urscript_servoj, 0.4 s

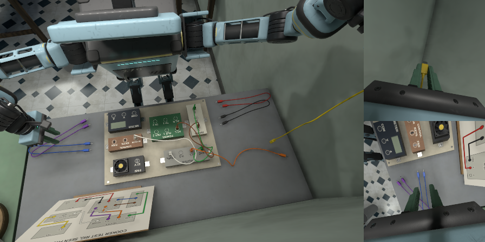R joints 137 78 -92 119 -71 96 -47, 400 -358 224, 0 18 -98, 100 0 1, 25. L joints 157 56 -75 73 45 -78 -148, 584 563 663, 84 51 -18, 51 -86 -1, 16. Torso joints 392. Base. Camera 719 82 932, -40 7 -91, 16 99 0
servoj([2.3969, 1.3678, -1.6060, 2.0772, -1.2357, 1.6725, -0.8218]) # right
rq_move(196) # right
servoj([2.7355, 0.9840, -1.3154, 1.2790, 0.7816, -1.3631, -2.5794]) # left
rq_move(218) # left
set_torso([0.392])
set_base([0.000, 0.000, 0.0000])

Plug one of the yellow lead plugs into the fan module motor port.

rq_move(255) # left
set_base([0.000, 0.000, -0.0001])
